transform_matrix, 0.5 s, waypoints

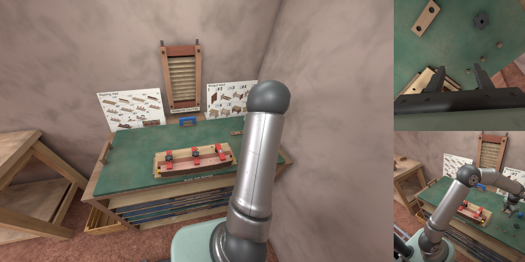R 517 -290 153, 0 0 -100, -66 -75 0, 55. Base. Camera 14 135 718, 71 -14 -69, -19 -98 0
matrix: 0.755 -0.656 -0.004 0.517 -0.656 -0.755 0.003 -0.290 -0.005 0.000 -1.000 0.153; gripper: 0.055
base: 0.000 0.000 0.000

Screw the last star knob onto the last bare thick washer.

matrix: 0.997 -0.079 -0.003 0.532 -0.079 -0.997 -0.004 -0.375 -0.003 0.005 -1.000 0.134
